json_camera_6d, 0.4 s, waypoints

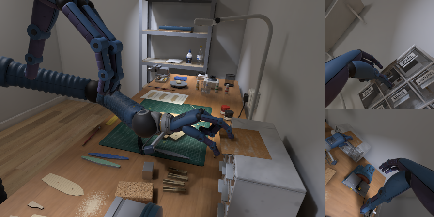R -136 -45 295, -5 92 40, 96 15 -23, 116, tips 15 -27 139, 23 111 142, 6 111 142, -11 111 137. L 163 95 557, 83 55 -8, -45 75 48, 33, tips 16 -7 144, 15 -73 142, 6 -35 80, -8 -32 71. Camera 499, 4 -92 -40
{"right": {"position": [-0.136, -0.045, 0.295], "rotation": [0.267, -0.373, 0.889, 0.962, 0.147, -0.228], "gripper": 0.116, "thumb": [0.015, -0.027, 0.139], "index": [0.023, 0.111, 0.142], "middle": [0.006, 0.111, 0.142], "ring": [-0.011, 0.111, 0.137]}, "left": {"position": [0.163, 0.095, 0.557], "rotation": [-0.321, 0.368, -0.873, -0.450, 0.752, 0.483], "gripper": 0.033, "thumb": [0.016, -0.007, 0.144], "index": [0.015, -0.073, 0.142], "middle": [0.006, -0.035, 0.080], "ring": [-0.008, -0.032, 0.071]}}

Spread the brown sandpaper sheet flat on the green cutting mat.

{"right": {"position": [-0.136, -0.045, 0.295], "rotation": [0.267, -0.373, 0.889, 0.963, 0.146, -0.228], "gripper": 0.116, "thumb": [0.015, -0.027, 0.139], "index": [0.023, 0.111, 0.142], "middle": [0.006, 0.111, 0.142], "ring": [-0.011, 0.111, 0.137]}, "left": {"position": [0.167, 0.091, 0.553], "rotation": [-0.321, 0.367, -0.873, -0.393, 0.787, 0.476], "gripper": 0.021, "thumb": [0.015, -0.014, 0.144], "index": [0.015, -0.066, 0.142], "middle": [0.006, -0.034, 0.080], "ring": [-0.008, -0.032, 0.071]}}
